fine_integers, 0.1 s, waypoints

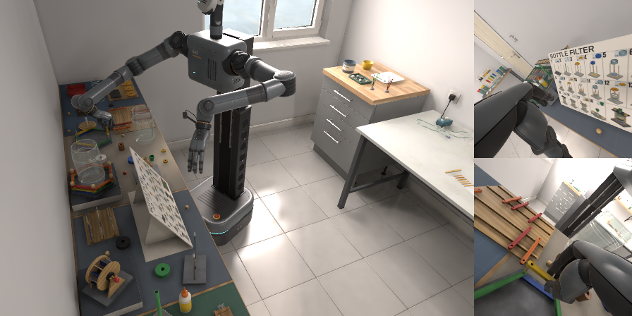R 495 -419 71, 1 0 -100, -88 48 -1, 4, tips 17 36 123, 24 57 125, 6 56 124, -14 43 57. L 544 340 271, -1 1 -100, -87 -50 0, 96, tips 17 13 122, 29 -106 123, 6 -107 125, -18 -107 121. Base. Camera 1332 1136 1143, -64 -47 -61, -63 78 6
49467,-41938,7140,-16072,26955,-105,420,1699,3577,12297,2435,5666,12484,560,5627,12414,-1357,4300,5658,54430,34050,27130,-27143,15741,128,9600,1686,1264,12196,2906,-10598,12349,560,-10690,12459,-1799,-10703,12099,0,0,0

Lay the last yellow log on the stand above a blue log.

49467,-41938,6140,-15964,27070,-16,0,2264,7087,10490,2234,3647,11573,560,3857,11427,-1343,4262,5657,54422,34024,27168,-27140,15740,124,9600,1684,1264,12196,2906,-10598,12349,560,-10690,12459,-1799,-10703,12099,0,-2,-6
